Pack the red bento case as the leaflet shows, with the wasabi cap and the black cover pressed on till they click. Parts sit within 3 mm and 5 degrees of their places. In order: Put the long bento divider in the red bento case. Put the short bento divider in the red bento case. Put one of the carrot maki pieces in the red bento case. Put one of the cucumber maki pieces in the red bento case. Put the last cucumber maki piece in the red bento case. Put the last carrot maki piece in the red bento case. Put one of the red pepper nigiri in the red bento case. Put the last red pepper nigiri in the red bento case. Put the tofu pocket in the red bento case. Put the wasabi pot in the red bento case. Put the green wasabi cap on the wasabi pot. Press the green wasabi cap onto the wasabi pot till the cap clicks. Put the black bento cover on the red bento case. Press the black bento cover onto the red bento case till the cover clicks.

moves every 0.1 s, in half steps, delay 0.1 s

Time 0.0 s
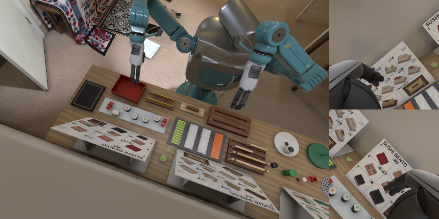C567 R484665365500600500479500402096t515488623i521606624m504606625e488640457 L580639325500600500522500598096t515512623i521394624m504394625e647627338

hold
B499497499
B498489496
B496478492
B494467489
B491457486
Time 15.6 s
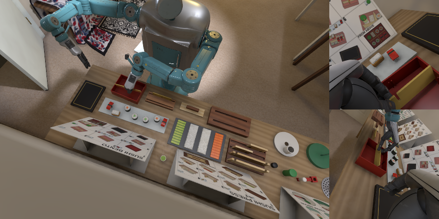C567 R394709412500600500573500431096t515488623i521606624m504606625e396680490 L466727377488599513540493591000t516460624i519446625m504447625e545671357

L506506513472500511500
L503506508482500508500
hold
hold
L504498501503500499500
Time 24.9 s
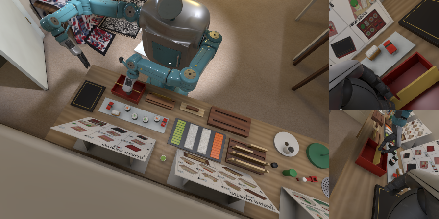C567 R395709412500600500573500431096t515488623i521606624m504606625e396680490 L466727376501596528536473590000t515460624i522447625m504446625e543671358

L505500515469500514500
L505504515469500514500e492502503
L506506513472500513500e490514505
L503506510483500506500e492514503
L500502504495500502500
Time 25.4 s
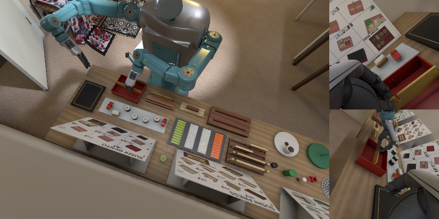C567 R395709412500600500573500431096t515488623i521606624m504606625e396680490 L467727378490599502537502593000t515460624i522447625m504446625e541670359

hold
L500500500
L500500500
L498508499503500499500t502481492i499511495
L499516497505502498500e504526495
L499524497507502498500e507536494
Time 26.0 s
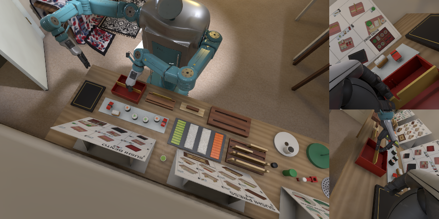C567 R395709412500600500573500431096t515488623i521606624m504606625e396680490 L467728378490599501537503593000t515460624i522447625m504446625e541671360

L499526497e503536497
L498520499503500499500e503530499
L500512500e499524502
L500506500
hold
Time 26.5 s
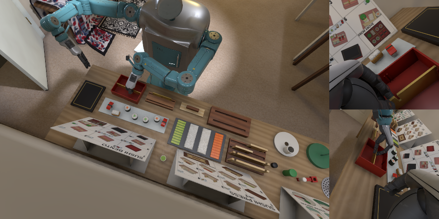C567 R395709412500600500573500431096t515488623i521606624m504606625e396680490 L466733378491599505538498593000t515460624i522447625m504446625e542680359

hold
Lt501490497i499505498m500504499
Lt500499500i500500501m500500501
Lt500501500i500499500m500499500
Lt500501500i500498500m500498500
Lt500502499i500498499m500498499
Lt500502500i500497500m500497500
Lt500507500i500493500m500494500
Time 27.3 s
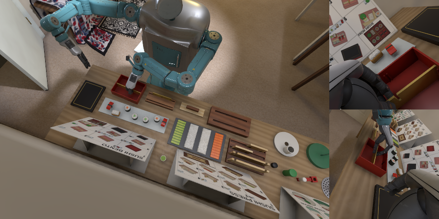C567 R395709412500600500573500431096t515488623i521606624m504606625e396680490 L466734378491599505538499593003t515463625i522445625m504444626e542680359

Lt500506500i499494500
Lt500504500m500496500
hold
Li500499501
hold
L500488500
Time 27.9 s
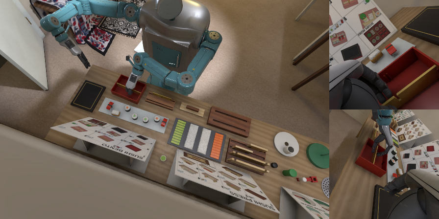C567 R395709412500600500573500431096t515488623i521606624m504606625e396680490 L466734378491599505538499593016t515469624i521438625m504438626e542680359

L500466500
L500450500
L500448500
L500460500
hold
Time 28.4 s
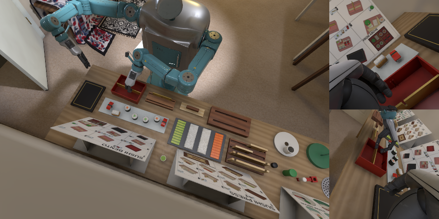C567 R395709412500600500573500431096t515488623i521606624m504606625e396680490 L466725378491599505538499593016t515469624i522437626m504438626e542676359

hold
L500500500
hold
L512500496
L533500491498498499500
L559500486499498497500e543494478
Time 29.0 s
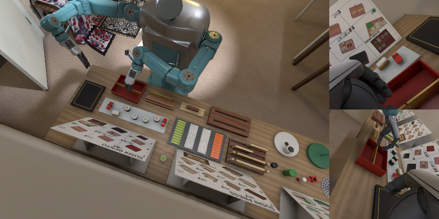C567 R394709412500600500573500431096t515488623i521606624m504606625e396680490 L467722378491599505538499593016t515469624i522437626m504438626e542675358

L581502479498498495500e560492472
L595502476498498495500e574494468
L599502476498498495500e579496472
L599502476498498493500e584492476
L599500476497498492500e586470483
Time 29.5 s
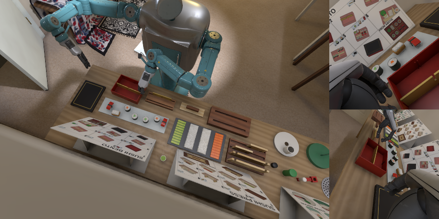C567 R395709412500600500573500431096t515488623i521606624m504606625e396680490 L488723373494600503536500593016t515469624i522437626m504438626e559674351

L599502476497496492500e588466489
L597502477498496493500
L584502481
L564500484500498496500
L538500491
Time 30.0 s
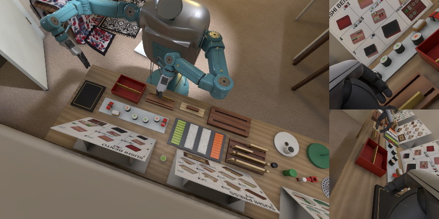C567 R395709412500600500573500431096t515488623i521606624m504606625e396680490 L514723367498600501534500594016t515469624i522437626m504438626e583669349

L515500495499500497500
hold
L500500500
hold
hold
L500518500
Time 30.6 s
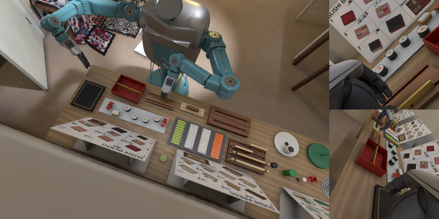C567 R395709412500600500573500431096t515488623i521606624m504606625e396680490 L519723366500600500534500594016t515469624i522437626m504438626e588670349

L500534500
L500538500
L499532502e494512500
L499526502
L500522500
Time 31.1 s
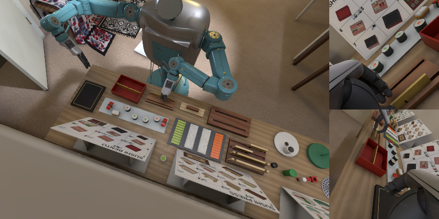C567 R395709412500600500573500431096t515488623i521606624m504606625e396680490 L519730366500600500534500594016t515469624i522437626m504438626e587674349

L500514500
L500506500
hold
hold
Lt500497500i500504500m500503500
Lt500494500i500506500m500505500
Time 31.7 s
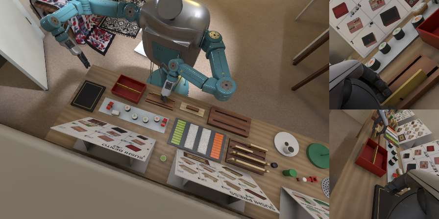C567 R395709412500600500573500431096t515488623i521606624m504606625e396680490 L519733366500600500534500594016t515469624i522437626m504438626e587675348

Li500506500m500505500
Lt500495500i500507500m500506500
Lt500495500i500507500m500506500
Lt500495500m500506500
Lt500497499i499504498m500501499
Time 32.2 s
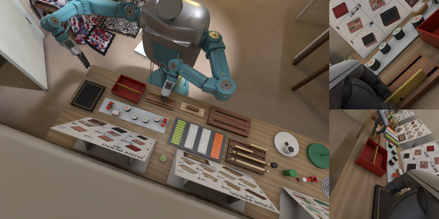C567 R395709412500600500573500431096t515488623i521606624m504606625e396680490 L519733366500600500534500594002t515463625i522445626m504445626e587675349

Lt501489496i499508497m500502498
Lt502482492i498512494m500504496
Lt502480492i499513494m500506497
L500496500t502481492i499515494m500507497
L500482500
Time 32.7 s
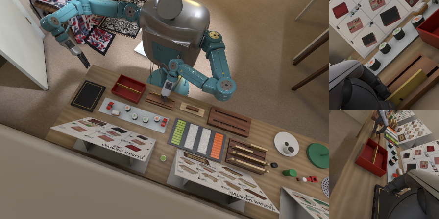C567 R395709412500600500573500431096t515488623i521606624m504606625e396680490 L519733366500600500534500594000t515460624i521447626m504446625e587675349

L500468500501502498500
L500456500501510496500i496514494
L498450499502520494500
L494450500503530493500
L487454501503536493500
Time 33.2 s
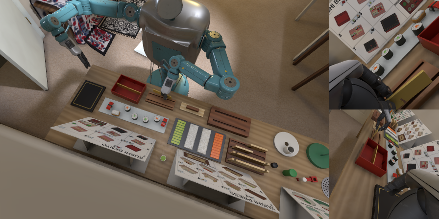C567 R395709412500600500573500431096t515488623i521606624m504606625e396680490 L519724366502600501540498591000t516461624i523448626m504447625e589670349

L473468505504538491500
L461484507505538491500e485482501
L448496508505538491500
L443502510503538493500
L440504511503538493500
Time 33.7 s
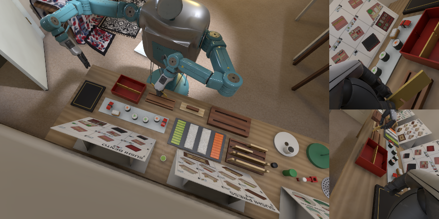C567 R395709412500600500573500431096t515488623i521606624m504606625e396680490 L511717367511599502568491572000t515461624i522448626m504447625e588664350

L440504511505538491500
L441504509505538491500
L441506509505538493500
L440506511503538493500
L442504512503538493500
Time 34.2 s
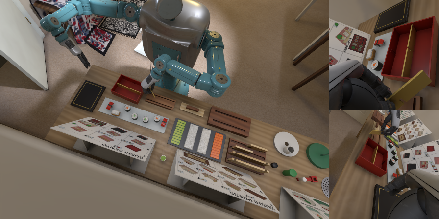C567 R395709412500600500573500431096t515488623i521606624m504606625e396680490 L495718370520598501588482544000t515461624i522448626m504447625e574666349

L442504512503538493500
L440504511505538491500
L440504511505538491500e439506515
L440504511503538493500e439502520
L443504510503540493500
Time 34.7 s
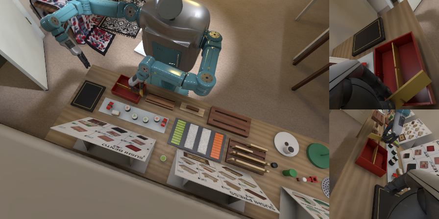C567 R395709412500600500573500431096t515488623i521606624m504606625e396680490 L480720373527596497596473511000t515461624i522448626m504447625e558668352

L442504512503540493500
L442506512503538493500
L442506512503536493500
L447504510503534493500
L454502508503530493500
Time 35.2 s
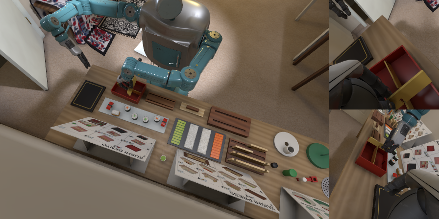C567 R394709412500600500573500431096t515488623i521606624m504606625e396680490 L464721375532594489591466476000t515461624i522448626m504447625e540670360

L473502505501518496500
hold
L500500500
hold
hold
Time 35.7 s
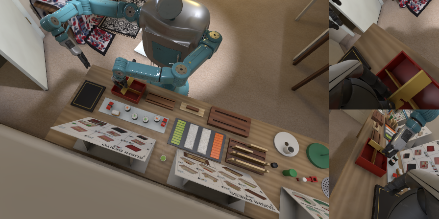C567 R395709412500600500573500431096t515488623i521606624m504606625e396680490 L458721376533593486586464463000t515461624i522448626m504447625e532672365

hold
L502508501496498511500
L503514503492494521500
L505514504496496516500
L503508503500498506500
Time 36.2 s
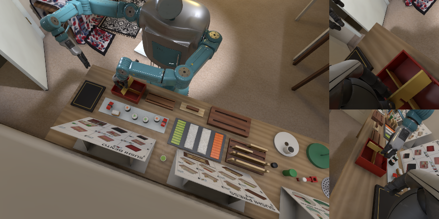C567 R395709412500600500573500431096t515488623i521606624m504606625e396680490 L458723377525595483589470467000t515461624i522448626m504447625e536673363

L501504503
L500502504
L501504503503500499500
L500506500508500497500
L499506497508500497500
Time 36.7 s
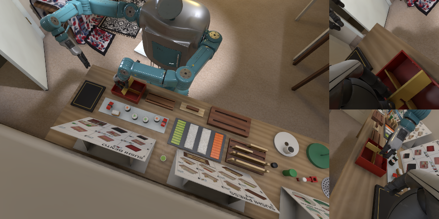C567 R395709412500600500573500431096t515488623i521606624m504606625e396680490 L458724377525596485590471467000t515461624i522448626m504447625e538674361

L498506499505500498500
L498508499503500499500
L500508500
hold
L501502498
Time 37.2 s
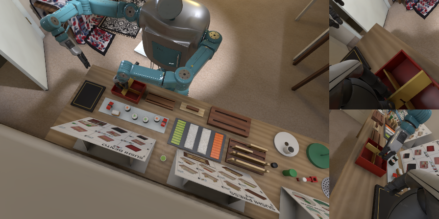C567 R394709412500600500573500431096t515488623i521606624m504606625e396680490 L458726377526596488589471465000t515461624i522448626m504447625e537676362

hold
L500500500
L500500500
L500502500
L500506500
L500508500
hold
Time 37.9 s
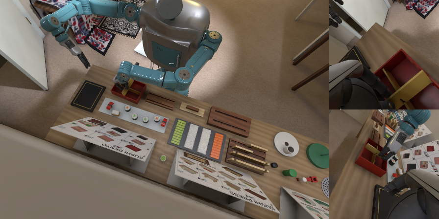C567 R395709412500600500573500431096t515488623i521606624m504606625e396680490 L458727377526596488589471466000t515461624i522448626m504447625e537676362

L500502500
hold
L498504499
L497504501502500501500i498514493
L503502499506500513500e524504483
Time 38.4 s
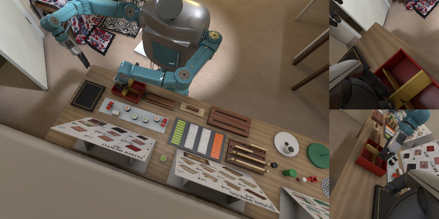C567 R395709412500600500573500431096t515488623i521606624m504606625e396680490 L458728377526596488589471466000t515461624i522448626m504446625e537676362

L508500497510500523500
L513500494515500529500
L515502495514500531500i495515493
L515504495514500531500
L515506495513500528500
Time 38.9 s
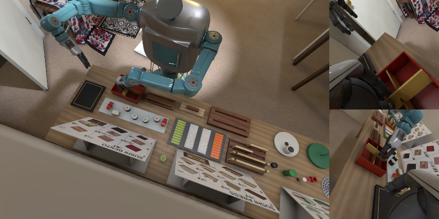C567 R395709412500600500573500431096t515488623i521606624m504606625e396680490 L459728376504600498593495464000t515461624i520448625m504446625e548681356

L508504497508500518500i502513495
L503502497503500508500
hold
Li499514494
hold
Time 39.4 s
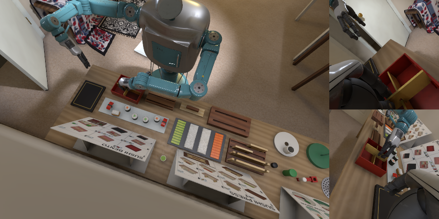C567 R394709412500600500573500431096t515488623i521606624m504606625e396680490 L460729376493600503593508464000t515461624i522448626m504446625e556687353

hold
L499502502
hold
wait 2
L499502502
L499504504
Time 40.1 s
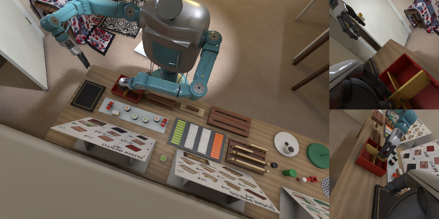C567 R395709412500600500573500431096t515488623i521606624m504606625e396680490 L460729376493600503593508464000t515461624i522448626m504447625e556687353

L499506504
L499504502
L500504500
L500504500
L500506500
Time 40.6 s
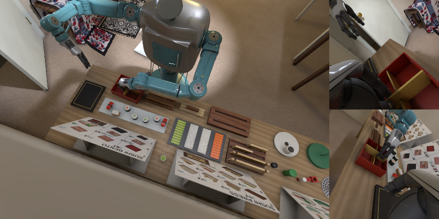C567 R395709412500600500573500431096t515488623i521606624m504606625e396680490 L460730376493600503593508464000t515461624i522448626m504447625e556688353

L500508500
L500514500
L500518500
L500516500
L500512500
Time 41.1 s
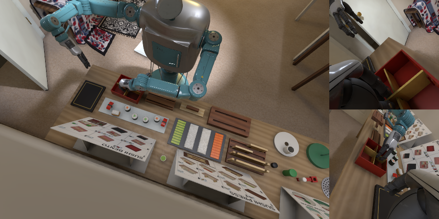C567 R395709412500600500573500431096t515488623i521606624m504606625e396680490 L460733376493600503593508464000t515461624i522448626m504447625e556690353

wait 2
L500502500t502485494i498511495m501505497
Lt500495498i499504498m500502499
Lt500501500i500499500m500499500
Lt500501500
Lt500501500i500498500m500498500
